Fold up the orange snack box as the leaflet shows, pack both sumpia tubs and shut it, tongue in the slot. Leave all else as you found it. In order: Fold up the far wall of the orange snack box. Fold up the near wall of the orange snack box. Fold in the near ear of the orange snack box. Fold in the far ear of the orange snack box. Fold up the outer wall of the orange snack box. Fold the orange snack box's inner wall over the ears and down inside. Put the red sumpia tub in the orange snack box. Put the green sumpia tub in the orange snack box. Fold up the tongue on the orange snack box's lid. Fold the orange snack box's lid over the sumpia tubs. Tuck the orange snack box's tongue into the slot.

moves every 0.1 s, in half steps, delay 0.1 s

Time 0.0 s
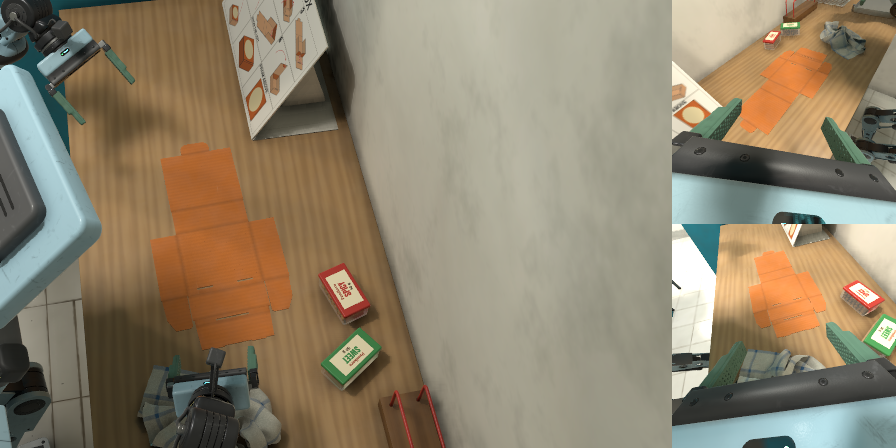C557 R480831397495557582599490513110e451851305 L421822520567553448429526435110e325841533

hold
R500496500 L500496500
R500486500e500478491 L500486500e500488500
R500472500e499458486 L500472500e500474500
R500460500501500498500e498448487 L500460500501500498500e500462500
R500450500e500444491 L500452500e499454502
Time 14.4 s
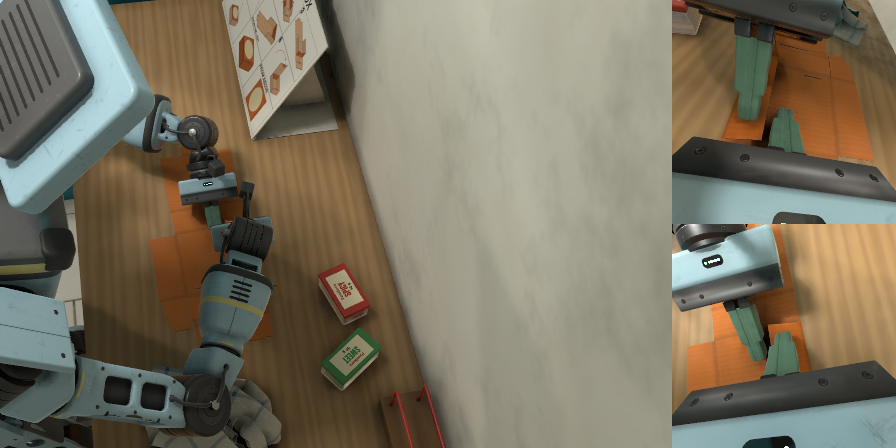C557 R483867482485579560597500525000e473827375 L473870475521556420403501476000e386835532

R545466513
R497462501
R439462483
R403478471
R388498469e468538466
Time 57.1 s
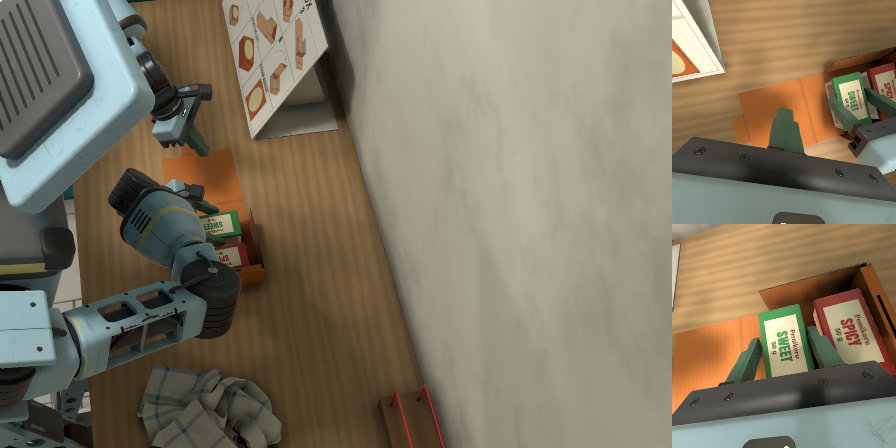C557 R475864480565574517524500403063e477801409 L465849514546588490479500402000e389767567

R506434483500468500500
R509458473500452500500
R510484467501442498500
R510500467501436498500
R505504467501436498460e541456409
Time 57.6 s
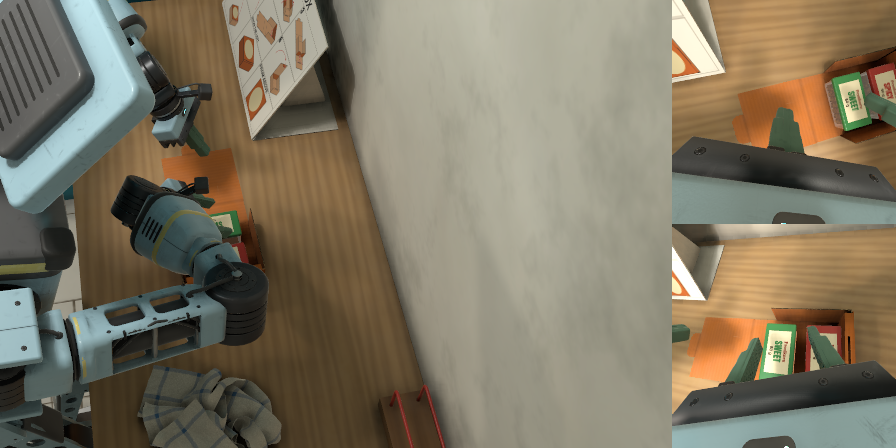C557 R476850475556573538556501417063e490785396 L465849514546588490479500402000e389767567

R504504464503436499460e533454407
R504502464502436501460e525458405 L498502508500498500500
R504504462500436500460e516478396 L488516546500480500500e460524504
R504504462500436500500e507492396 L476532589500460500500e430536505
R502506461502436501500e502486411 L467542611500452500500
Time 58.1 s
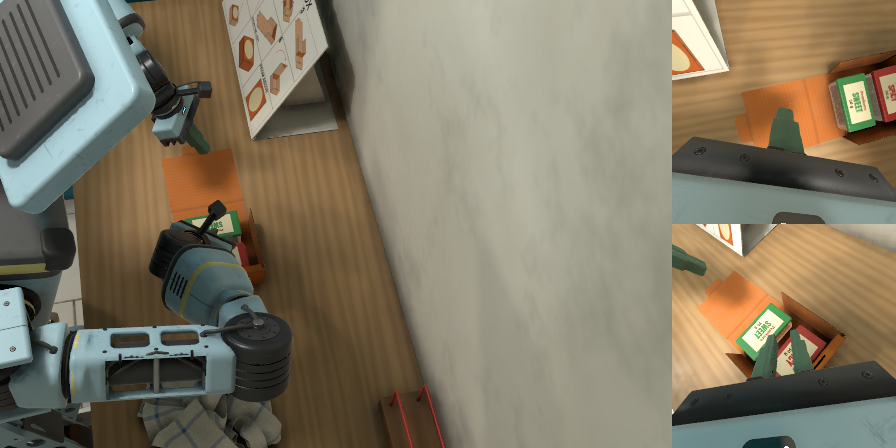C557 R477850465524572565593501464012e498775370 L464851518547588493485500401000e385769567

R504508460503436499500e503464441 L468546609500454500500
R504522460503440499500e502454479 L477566587500464500500
R505536464502450501500e501456512 L484582559500478500500
R506532479502470501500e502476519 L492562530
R504524493e502504510 L496536509
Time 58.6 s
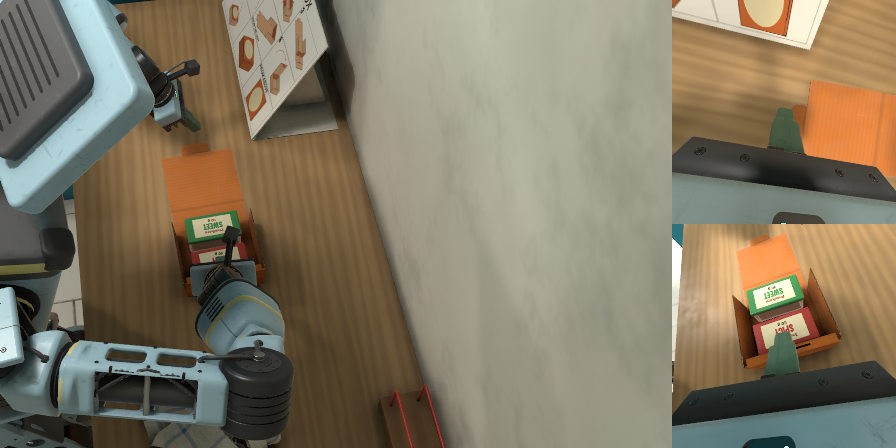C557 R478855454486571569598500520000e499767358 L457867543546588510521500402000e376774567

R498520499e501516503 L498520499
R500516500e499516502 L500514500e505512498
R500512500498500499500e498512499 L500510500e501512498
hold
L500510500
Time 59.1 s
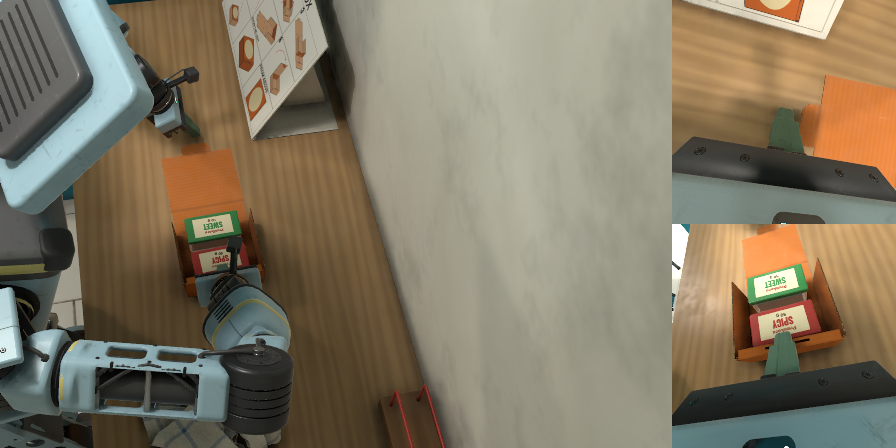C557 R478859454483570569597499524000e499769359 L457872544546588510522500402000e377777567

hold
L501510498
R503512499 L498506486499498502500
R503514499 L495504470
L496502467
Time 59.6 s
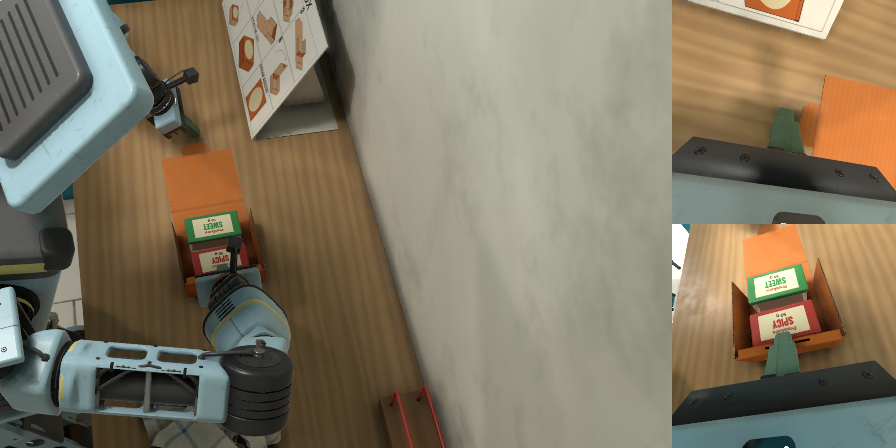C557 R478859454483570570597500525000e499769359 L456872543546588511523501403000e377778567

L501502476
hold
hold
L503500495
L503496495
L503492495
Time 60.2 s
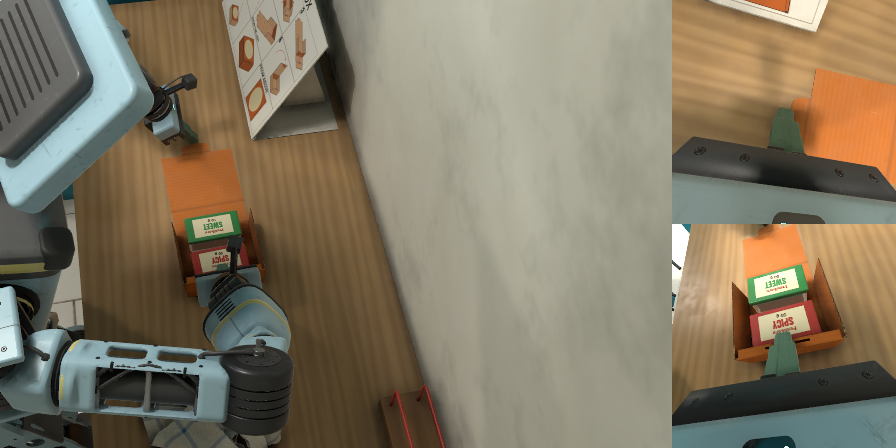C557 R478859454483570570597500525000e499769359 L456872539546588511523500403000e378778567

L504488493
L504486488
L504488487
L504490487
L504492491
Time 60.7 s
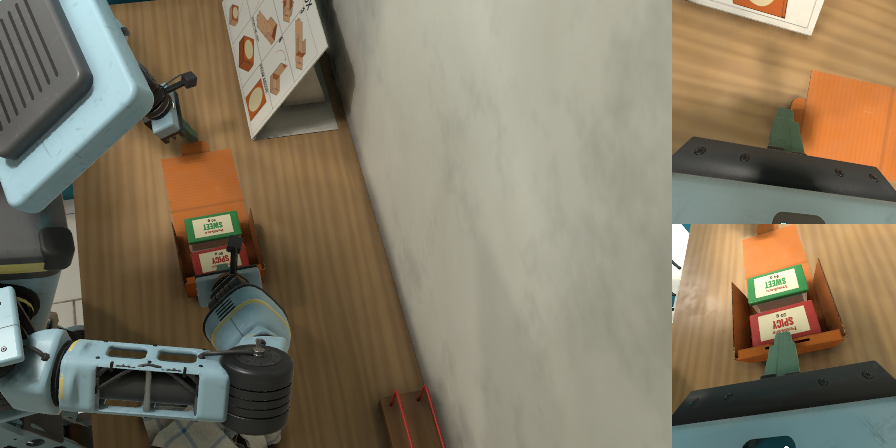C557 R478859454483570570597500525000e499769359 L456869539546588511523501403000e377778567

L501496503
L499502515
L499514515
L499524506500500500500
L502516496
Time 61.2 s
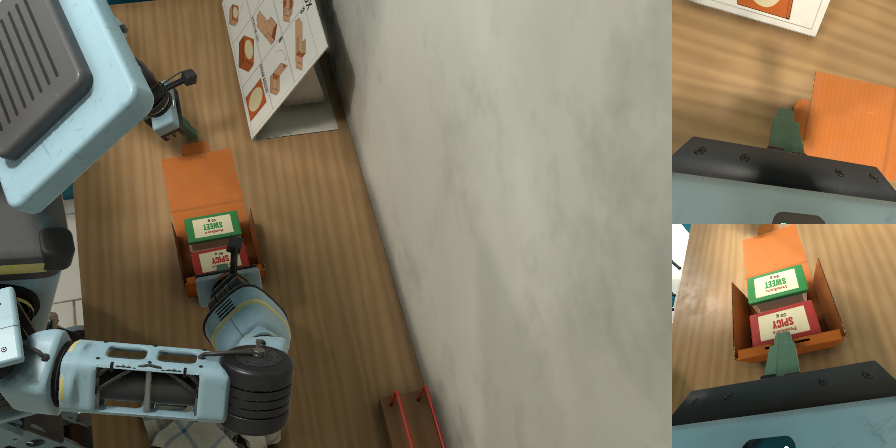C557 R478859454483570570597500525000e499769359 L456871540546588510523500403000e376777567

L505502489
L504490488
L504482488
L504482482
L506486479
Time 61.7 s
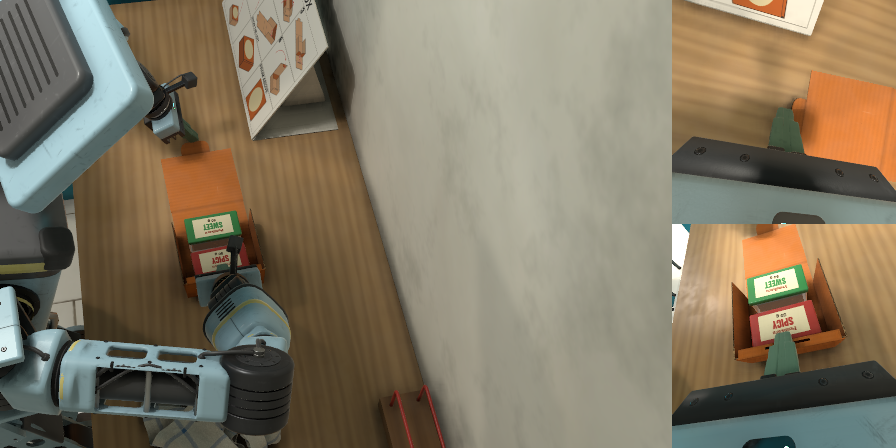C557 R478859454483570570597500525000e499769359 L456869538546588511523500403000e377778567

L506494474
L508498470
L507508472e525504499
L508512475
L505516480
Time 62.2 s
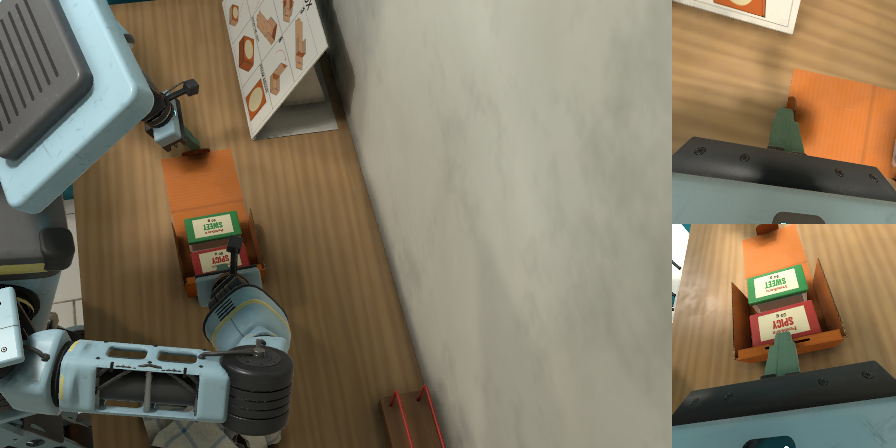C557 R478859454483570570597500525000e499769359 L458868532546588511523500403000e381779567

L504518487
L502514492
L501504498
L499488511
L496476522
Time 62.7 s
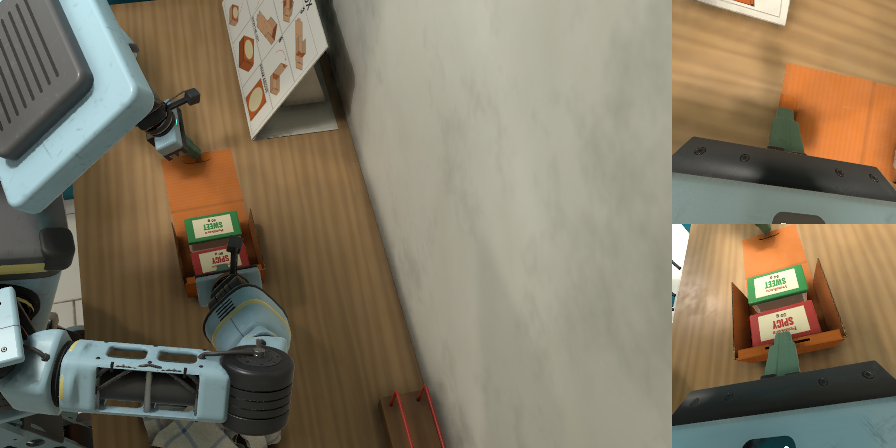C557 R478859454483570570597500525000e499769359 L458871529546588511523500403000e385781566

L494484535
L487500538500500504500
L475510523496498525500
L461512503493498546500e529484501
L453512492491500558500e547484499
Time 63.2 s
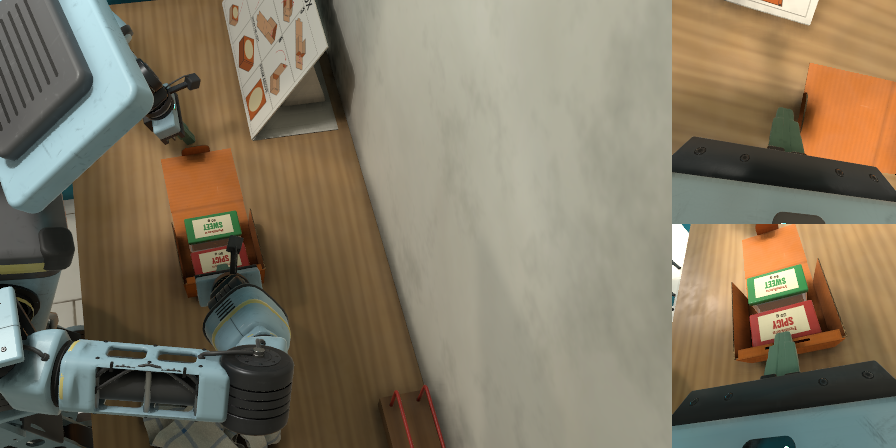C557 R478859454483570570597500525000e499769359 L453869536534593509523501403000e379777567

L449512490489500562500e556490495
L465512489492500543500
L487514494497500519500
L497516496
L501516498
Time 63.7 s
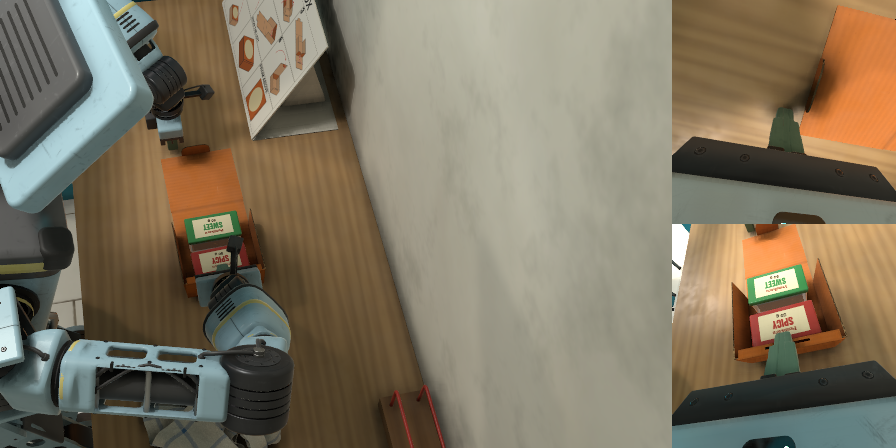C557 R478859454483570570597500525000e499769359 L445873534499600503522503403000e390775566

L503512499
hold
hold
R501514498 L504506487500498500500
L506504474
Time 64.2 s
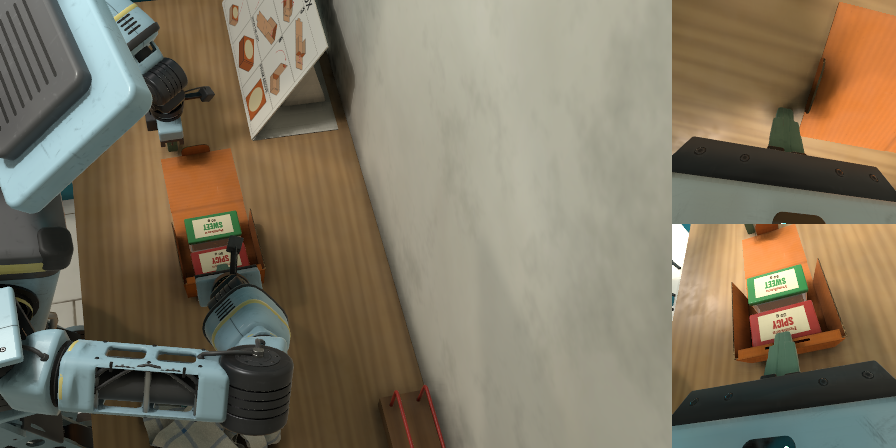C557 R478859454483570570597499525000e499769359 L445873534499600504523504403000e391776566

L508502470498498499500
L506502479
hold
hold
L503500495
L503496495
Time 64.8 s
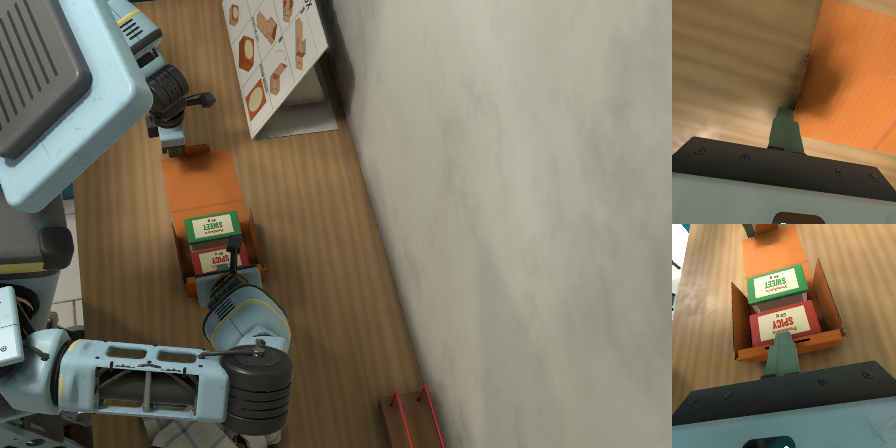C557 R478859454483570569597499525000e499769359 L446873530499600504524504403000e393777565

L503486495
L504474493
L504454488
L507434481
L510424471e496472503
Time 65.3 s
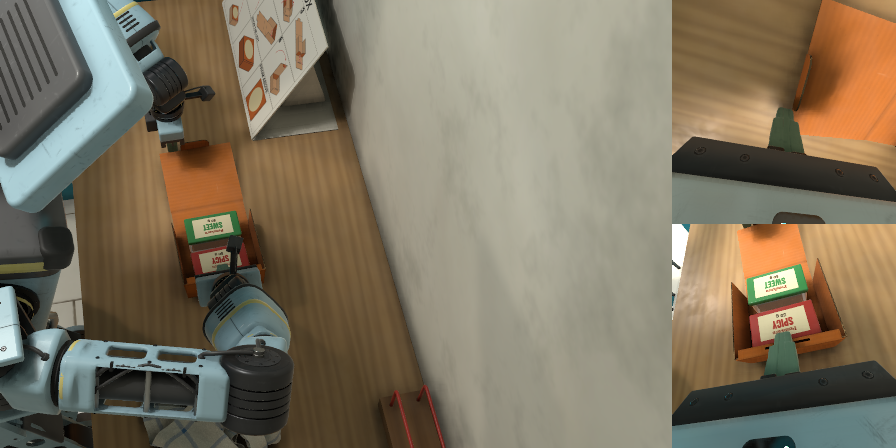C557 R478859454483570569597499525000e499769359 L446866529499600504524504403000e391775566

L509430469e501472503
L504462493490500497500
L496502521480500495500
L495542533479500494500
L494570530480500495500
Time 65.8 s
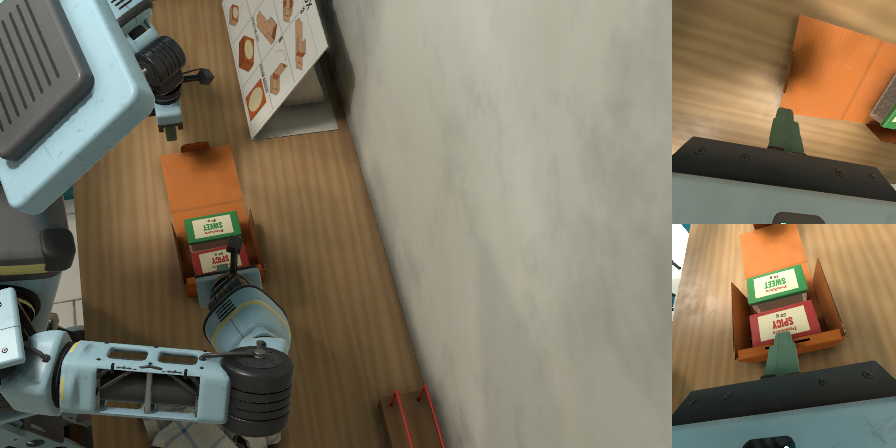C557 R478859454483570570597499525000e499770359 L446856528501600495524494403000e386770567

L496578518484500496500
L499572506488500496500
L503544495493500496500
L503506486495500497500
L506454479480500495500
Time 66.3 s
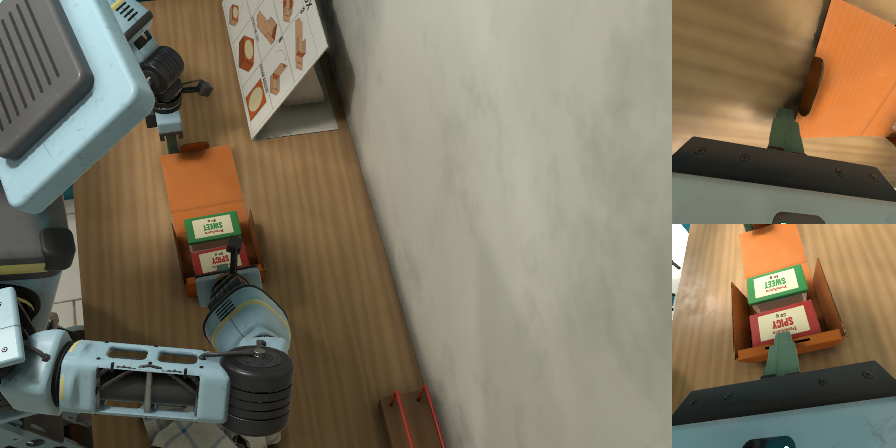C557 R478859454483570569597499525000e499769359 L446872530504598483523482404000e385776567

L508414470464500491500
L517394448453500487500
L525394428448500487500
L536422415446502487500e504494500
L545458411448502487500e534506499
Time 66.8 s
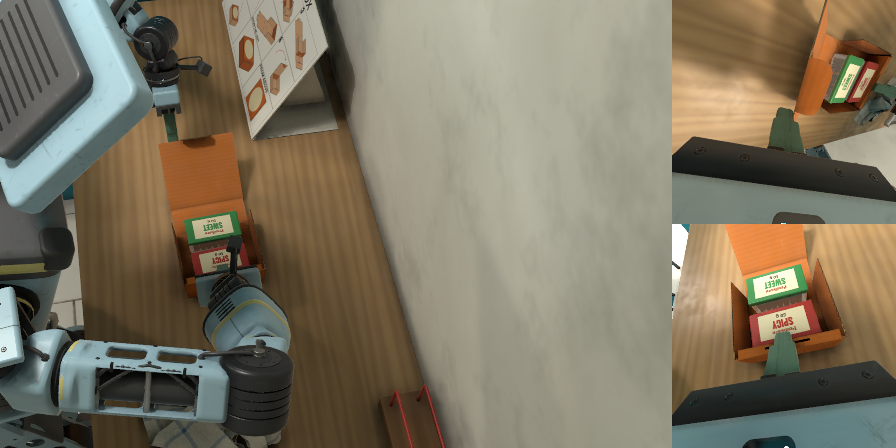C557 R478859454483570569597499524000e499769359 L450849517513584448520446418000e375773567

L555512420466500492500e567522496
L559562436484500496500
L553598457
L540610478
L522586491
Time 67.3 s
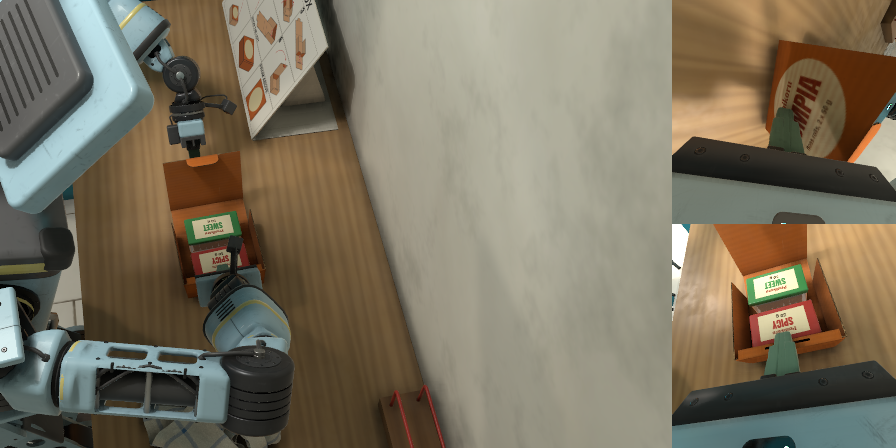C557 R478859454483570570597500525000e499769359 L463861500516571431517429431000e393780565

L508552497
L502522501
L501504498
L502484492
L504464487
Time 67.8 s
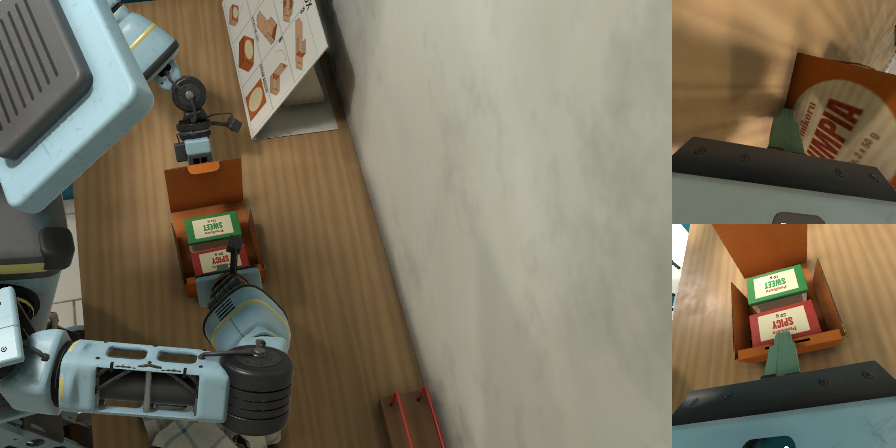C557 R478859454483570569597499525000e499769359 L465870499517571431517429431000e398787562

L505458476
L509462469
L511468461
L511474456502500501500e530480495
L510484458513500504500
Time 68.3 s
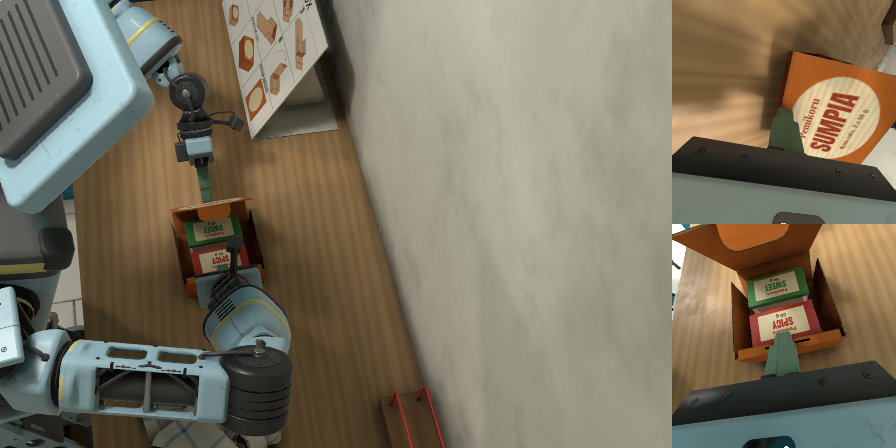C557 R478859454483570569597499525000e499769359 L467861492517571432517429431000e400783563

L509490464523500507500
L508498470530500508500
L504504478530500508500
R502506496 L503506490526500506500e544478479
R504498488 L501508498521500506500e527492487
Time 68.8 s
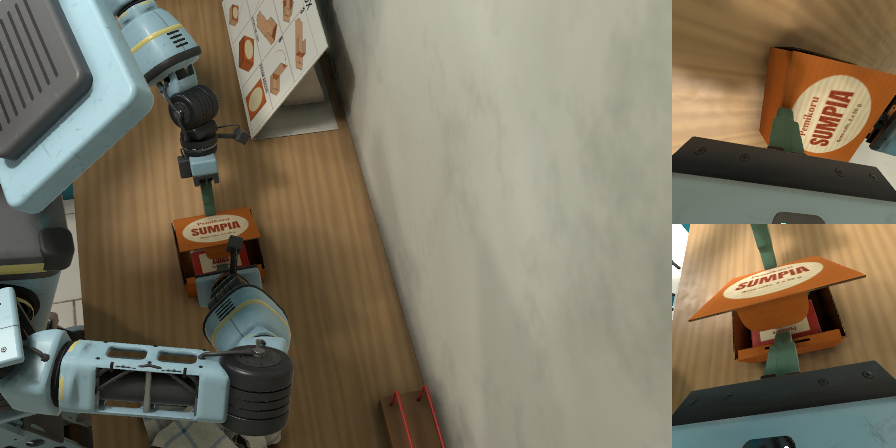C557 R478859454483570569597499525000e499769359 L469859483513585450520448417000e415771558

R512488459492502498500 L499506502517500506500
R517480435487500498500 L499506502513500504500
R513484451492500498500 L500506500508500502500
R504496482 L500506500
hold
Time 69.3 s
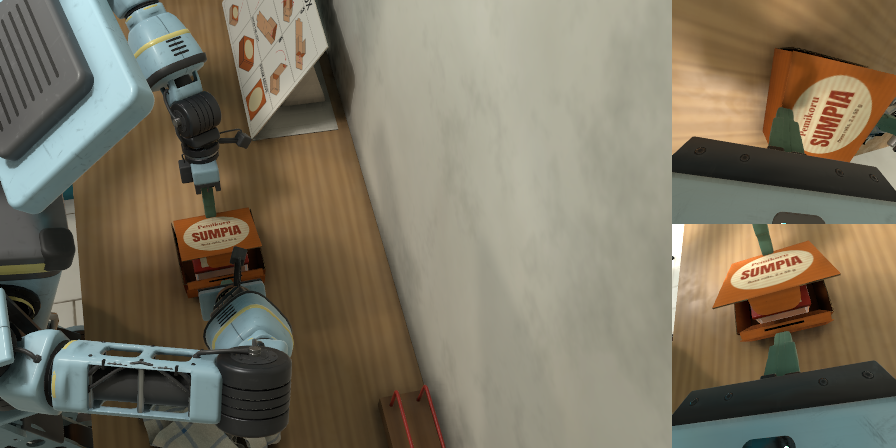C557 R481855443484574565597500524000e498759355 L469859483510591460522459411000e421768555

hold
R505498498490524506536 L492494530481500497500
R509498496481548511500e496544458 L483482561463500493500e388540554
R507498495478556513500e496554460 L475482586468498488500e369544551
R508498493478556513500e498540481 L465490597483498489500
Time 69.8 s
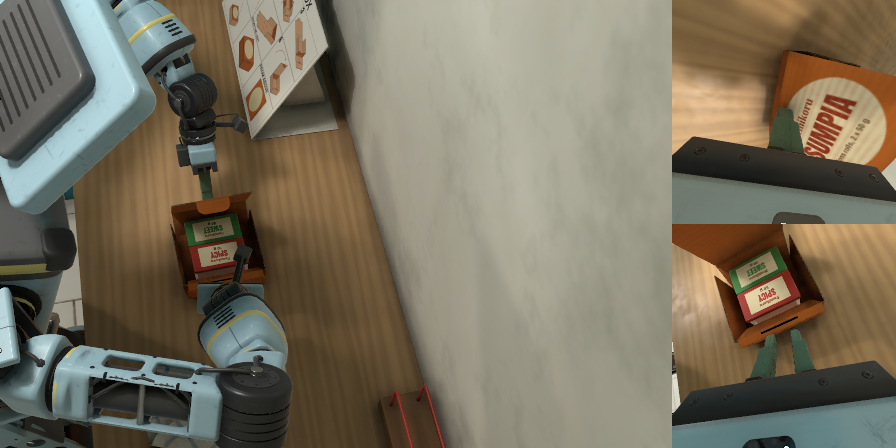C557 R482855443494579561600506501028e498764350 L467856492513583446520445419000e410772561

R512498490478556513500e499524502 L456488597502494492500
R512498490478556513500e502514514 L451484585517492493500
R509496491479556512500e504506527 L468488551515494496500
R505500489479556512500e506504532 L487500518
R507498490478556513500
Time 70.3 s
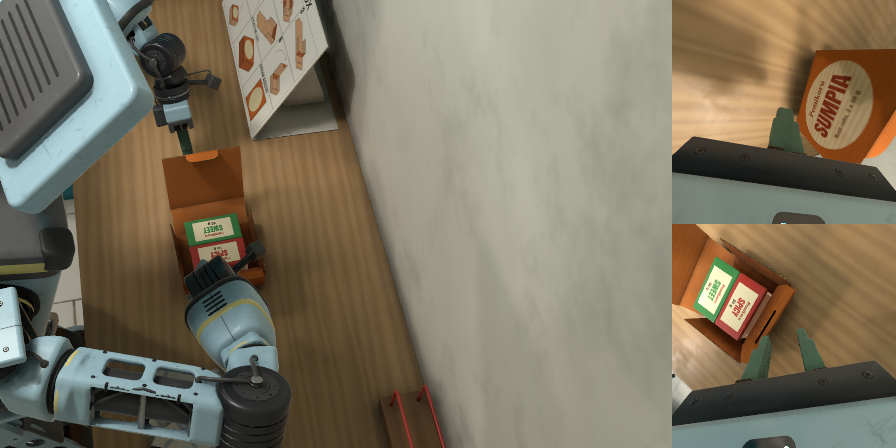C557 R484854440511591541584513448036e498770351 L457853511521584451520447418000e383772567

R507496490478554513500 L503500499
R505496489476554513500
R504496488476556513500e502492541
R504496488478556513500e500492540
R503496490479552512500
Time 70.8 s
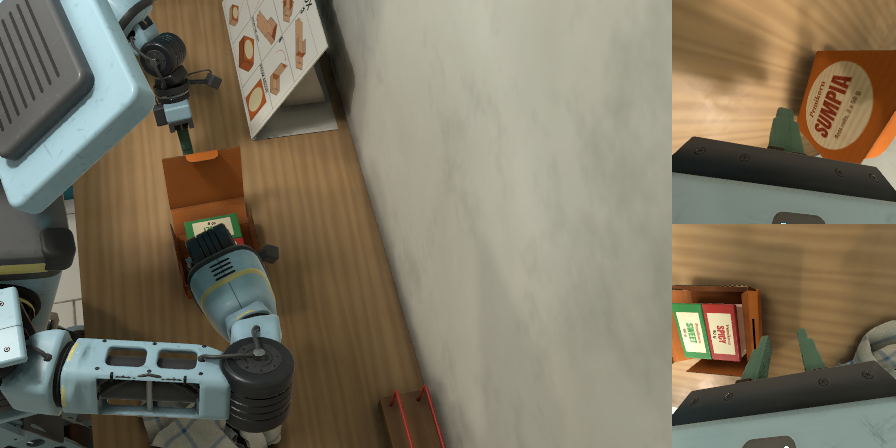C557 R486853437513598513544506410036e499769361 L457853511521584451520447418000e383772567

R501498494487532507500
hold
hold
hold
R496508518 L509514487491502500500
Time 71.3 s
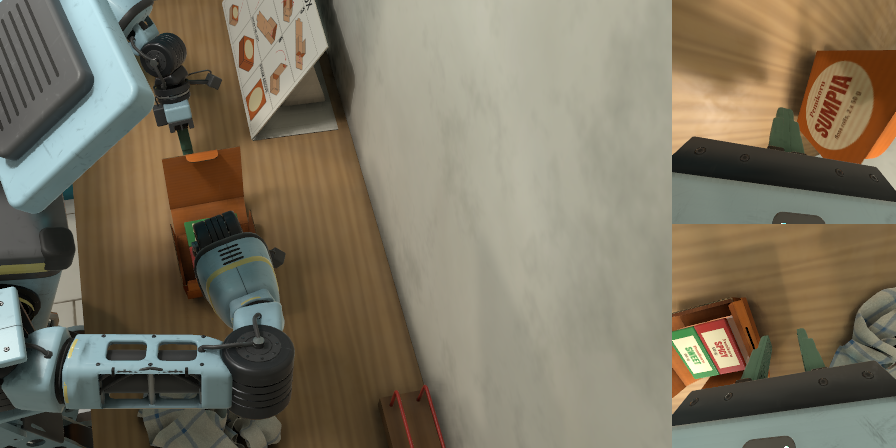C557 R486853436510599503526501403036e499769365 L457853511521584451521447418000e383772567

R491516536 L520528474482504500500
R489518544 L525534468479506501500
R489516544 L525530468479504501500
R487516543 L523530467479504501500
R487514538 L520528470482504500500
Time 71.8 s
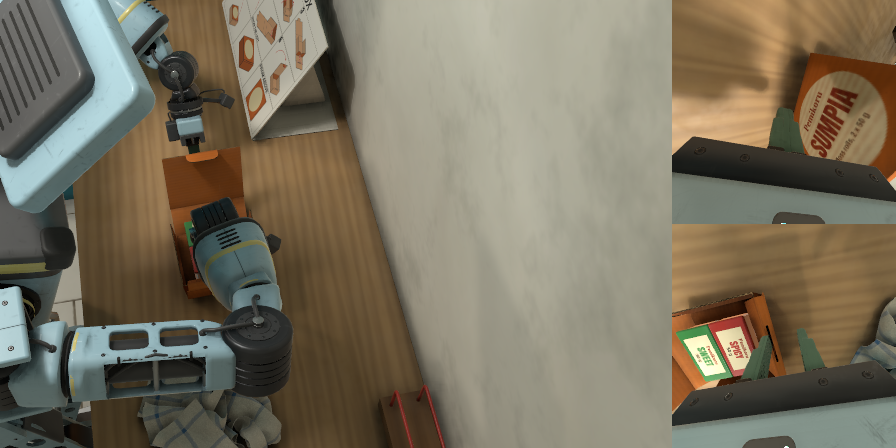C557 R484856446510599503526500403036e498773374 L463860504518575437518434427000e392777566

R493510523 L512518481489502499500
hold
R500500500500500500500
L500500500500500500500
hold
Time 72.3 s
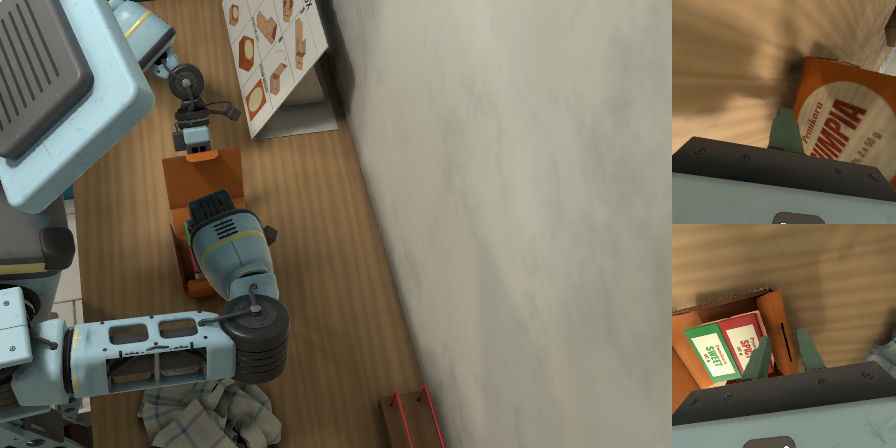C557 R483858450510599503526500403036e497775380 L465863501517571431517429431000e396782564

R500504500
R499518502 L500500496
R499534502e496514512 L502502492
R499538502 L503504490
R499532502 L503502490
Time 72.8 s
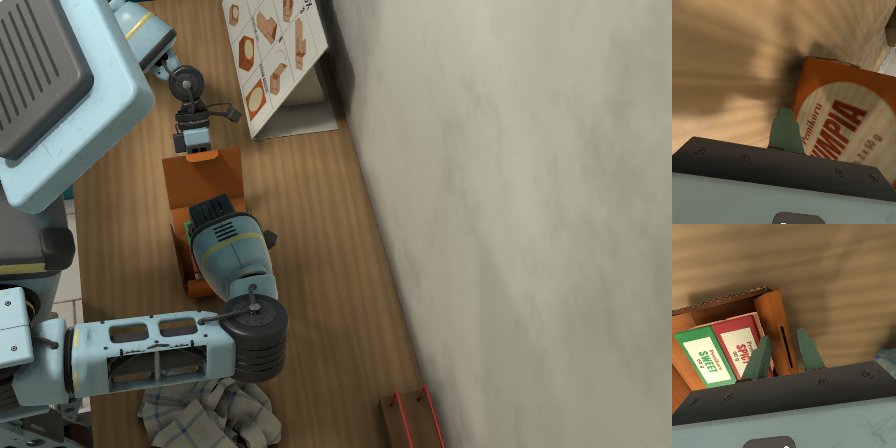C557 R483863450510599503526500403036e497777381 L465864500517571431517429431000e397783564

R500526500 L501502489
R500522500500500500494 L503502490
R499514502 L502500492
R500506504498500499494 L501496494
R499504506 L501496494
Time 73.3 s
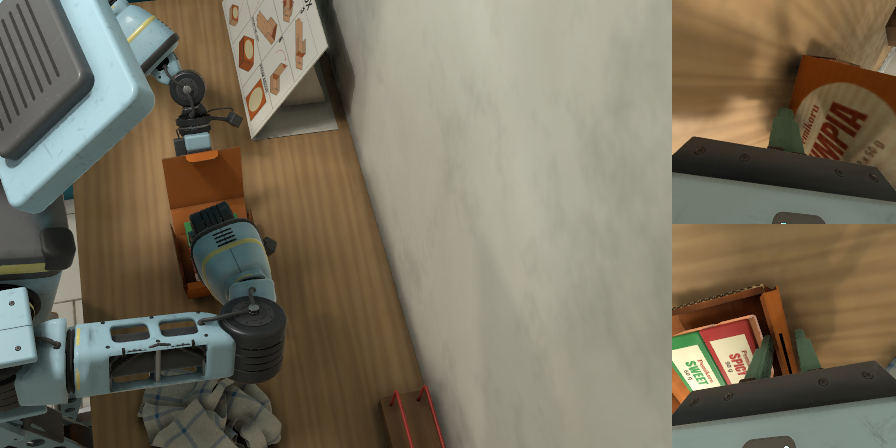C557 R482869451510599503526500403025e496781382 L466864497517571431517429431000e398783563

R499504506498500499490 L502496496
R499502506496500498490 L502496496
R499502506496500498503 L503496495
hold
hold
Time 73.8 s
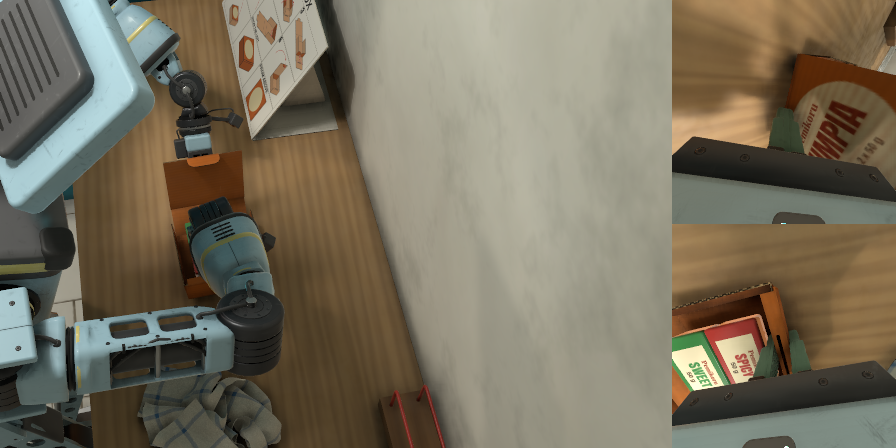C557 R482869452511599500526497403018e495781385 L466863496517571431517429431000e399783563

L500500500
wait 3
R497504501500500500495
R497504501497500501500
R497506501
R499508502498500499497
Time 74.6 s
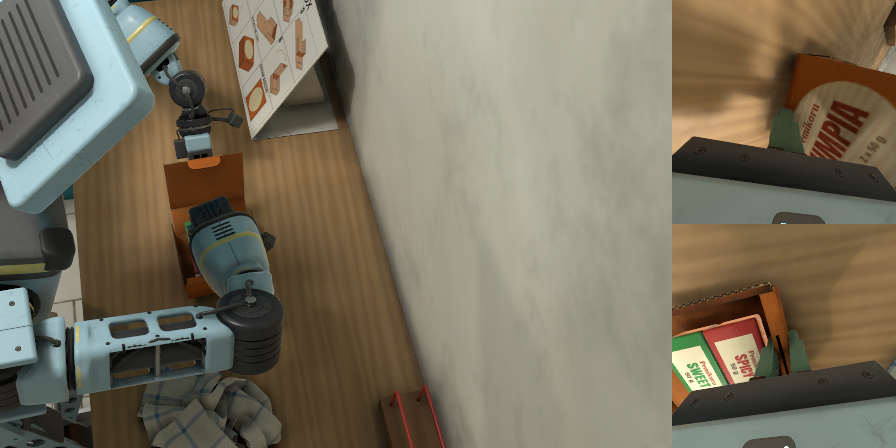C557 R482869452511599500526497403015e495781385 L466863496517571431517429431000e399783563

R499510502500500500500
R499510502502500501500
R499510502502500501500
hold
hold
R500508500502500501500 L500502504
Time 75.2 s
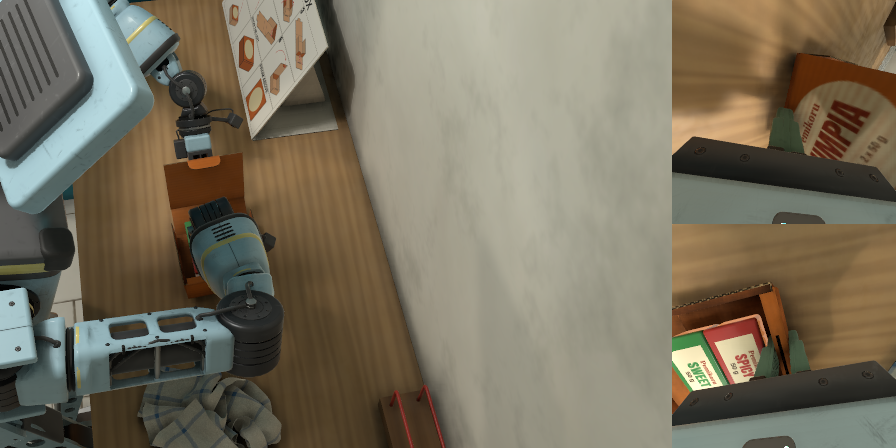C557 R482869452511599501526498403014e495781385 L466863496517571431517429431000e399783563

R500506500504500502510 L499504506
R500504500 L498506508
R499502497 L498504508
L500502504
R501502498500500500497
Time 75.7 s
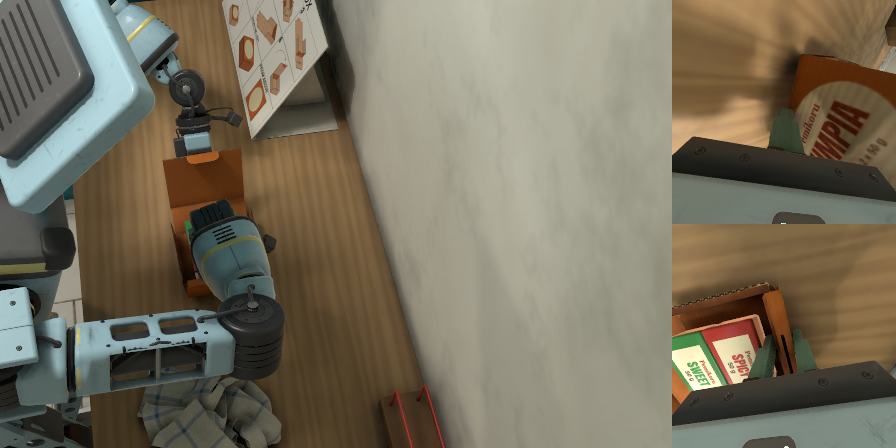C557 R482869452510599503526500403025e495782384 L466864497517571431517429431000e398783563

R501502498
hold
hold
hold
R500498500513500502500
R499496502524500505490
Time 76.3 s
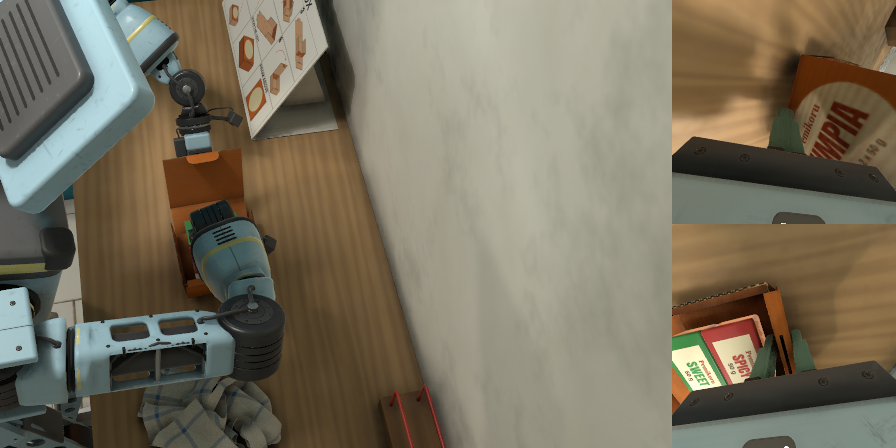C557 R482869452510599503526500403022e495782383 L466864497517571431517429431000e398783563

R499496502518500504500
R500496500
hold
R500500500
hold
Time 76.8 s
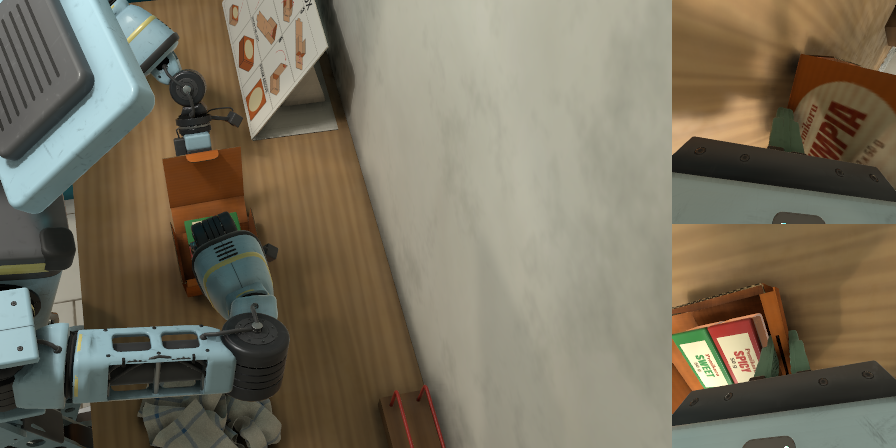C557 R482868452507599515526512404014e497783376 L466864497517571431517429431000e398783563

hold
hold
hold
R499502502494500499500
R499504502486500497500
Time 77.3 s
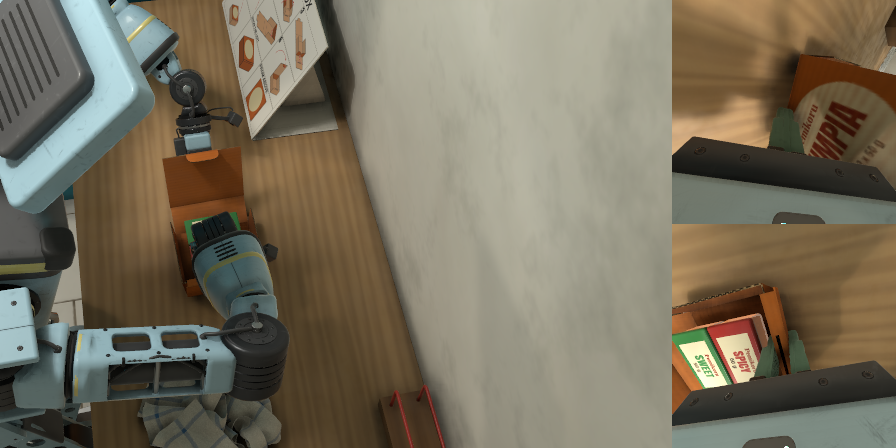C557 R482869452507599514526512404014e496783376 L466864497517571431517429431000e398783563

R500504504484500496500
R500502504485500495500
R500502500487500496500
R499502497486500497500
R500502496487500498500
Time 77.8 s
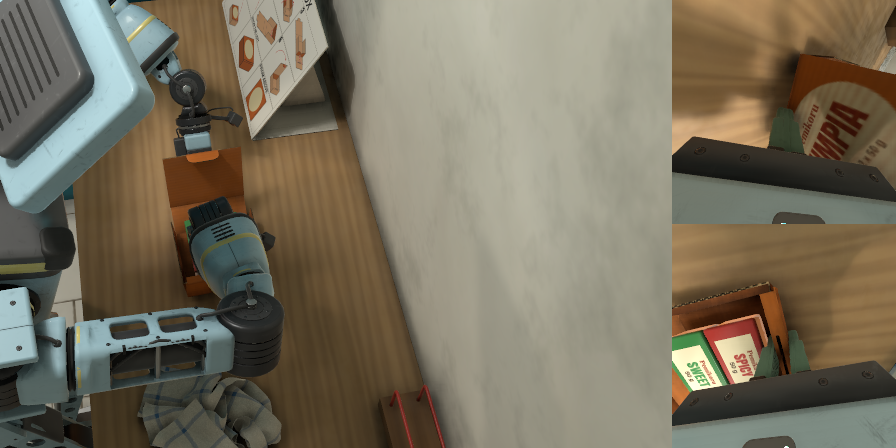C557 R482869453511599500526497403014e495782385 L466864497517571431517429431000e398783563

R502502496488500496500e495492524
hold
R500502500498500499503
R500502500504500502500
R499502502508500502500
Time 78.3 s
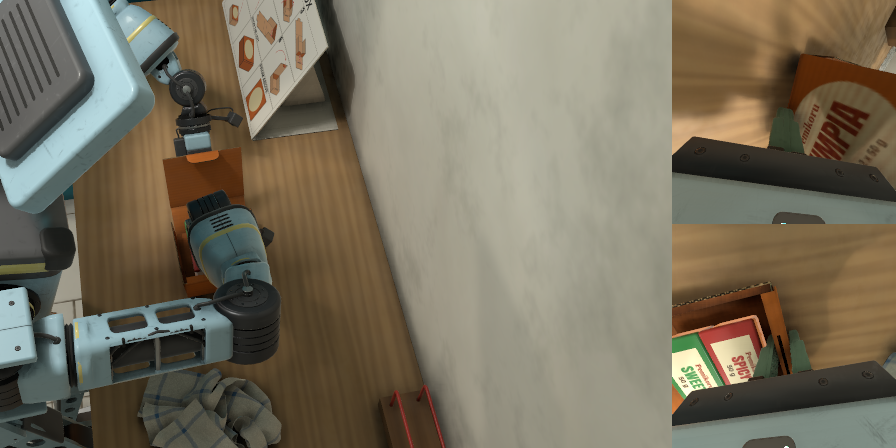C557 R482869452512599494526491404018e494781389 L466864497517571431517429431000e398783563

R499504502512500504500
R498504504512500504500
R499504502508500502500
R499504502504500502506
R501502498500500500500
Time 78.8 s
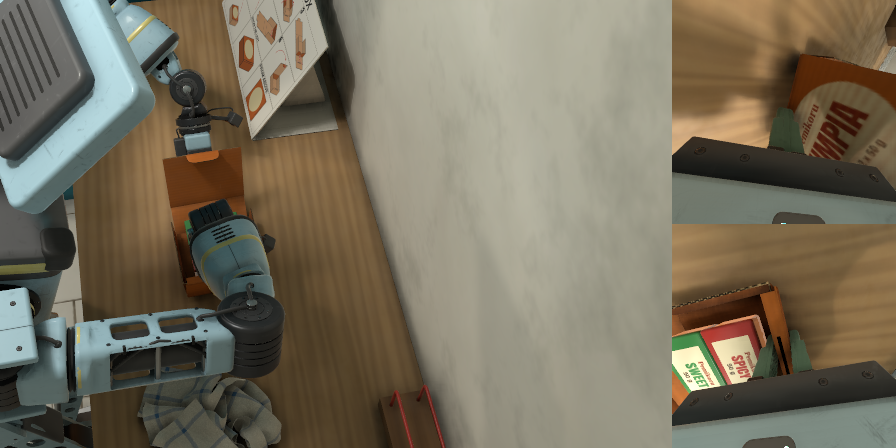C557 R482870453510599503526500403018e495782385 L466864497517571431517429431000e398783563

R502500496
hold
R501500498
hold
hold
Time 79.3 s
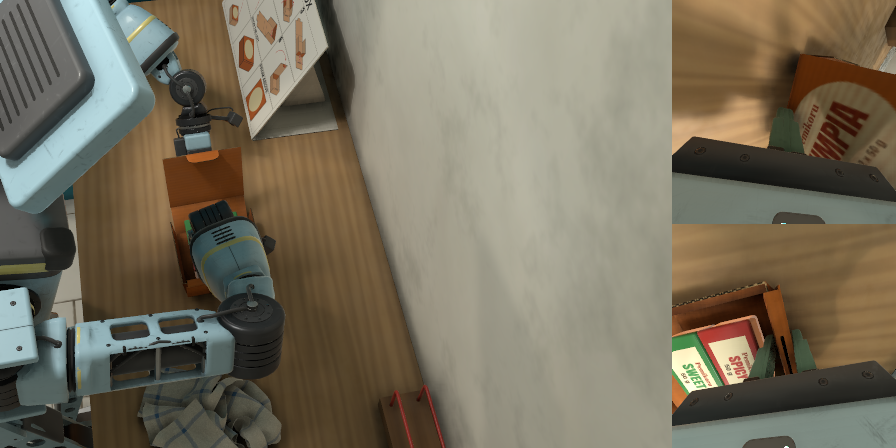C557 R482870452510599503526500403024e495782384 L466864497517571431517429431000e398783563

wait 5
R500498500
hold
hold
hold
R500494496500500500508
R501486494
R500476496
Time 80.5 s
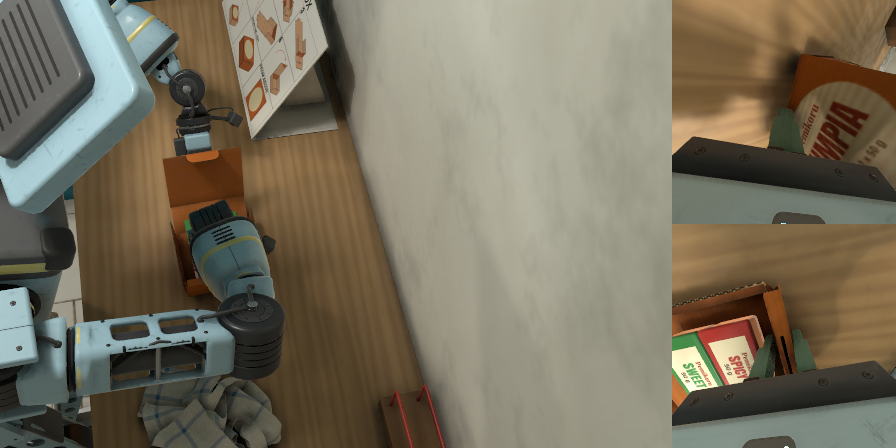C557 R482870452510599503526500403028e495782384 L466864497517571431517429431000e398783563

R501474498500500500490
R501482503 L499498497
R497494505500500500490 L501496494
R497500505500500500490 L503494490
R498500504502500501500 L503494490
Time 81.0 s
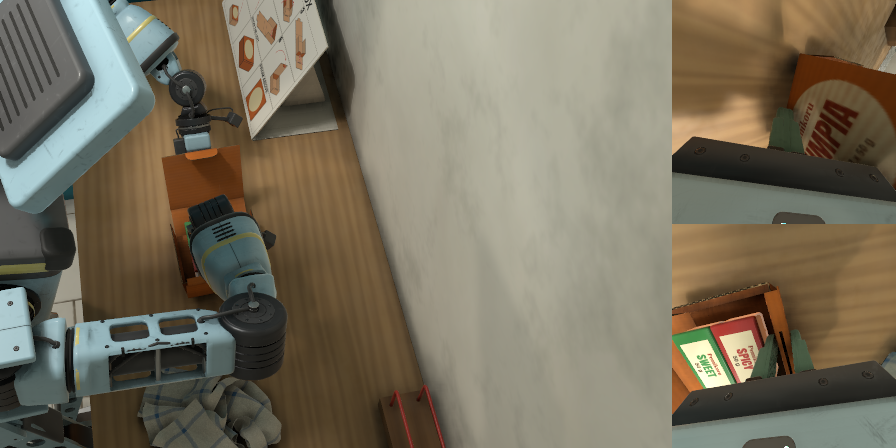C557 R482865452510599503526500403020e496779383 L466863497517571431517429431000e398783563

R498500504 L503496495
R498502504502500501500
R499506502500500500497
R501510503
R501512503
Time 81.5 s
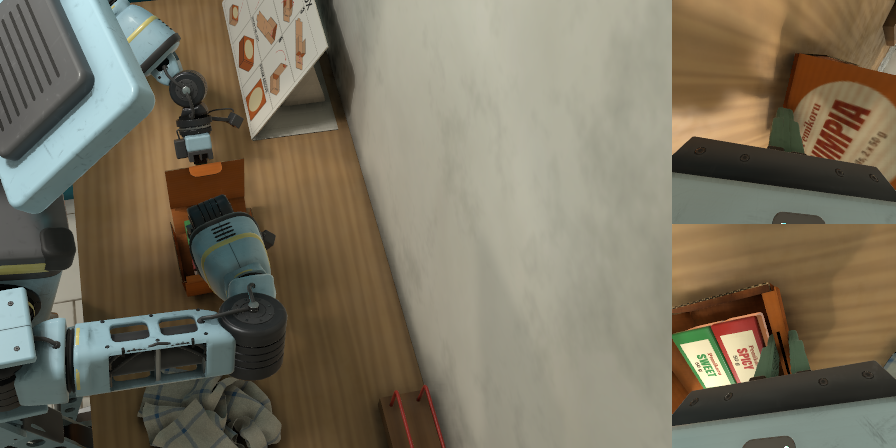C557 R482865452510599504526501403014e496779383 L466862495517571431517429431000e399782563

R500512500
R500512500
R500516500
R500518500
R500518500 L500500500
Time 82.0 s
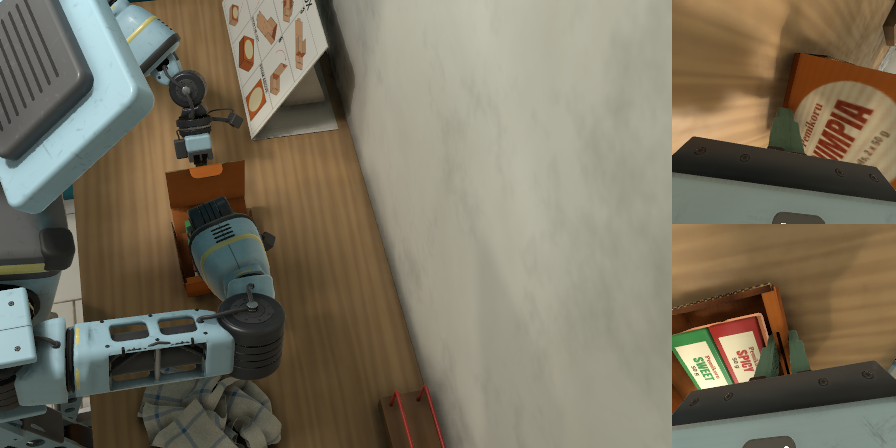C557 R482868453510599504526501403015e495781383 L466862495517571431517429431000e399782563

R500516500
R500512500499500502508
R498510499499500502506
hold
hold
